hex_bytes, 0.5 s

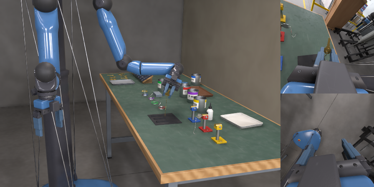R -348 445 1072, 0 100 0, -50 0 -87, 94. L 149 424 1508, -32 44 -84, -92 -36 16, 22. Base. Camera 1427, 0 27 96, 100 -1 0

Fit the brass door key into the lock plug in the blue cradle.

8008008008008008000007E5760871882BE52B6FFE800800800
